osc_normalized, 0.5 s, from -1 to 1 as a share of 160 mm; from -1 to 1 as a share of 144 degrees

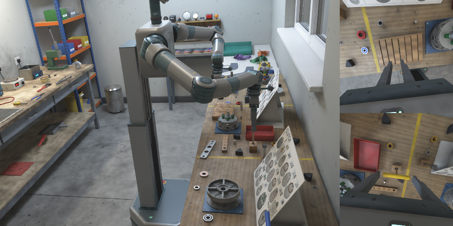R 595 -273 166, 0 0 -100, 1 -100 0, 117. L 378 243 129, 0 0 -100, 1 -100 0, 29. Base. Camera 543 -1889 953, -22 89 -40, 98 20 -10

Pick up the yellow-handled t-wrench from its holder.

[0.003, 0.002, -0.046, 0.000, 0.000, 0.000, -0.83, 0.000, 0.000, 0.000, 0.000, 0.000, 0.000, 0.54, 0.000, 0.000, 0.000]
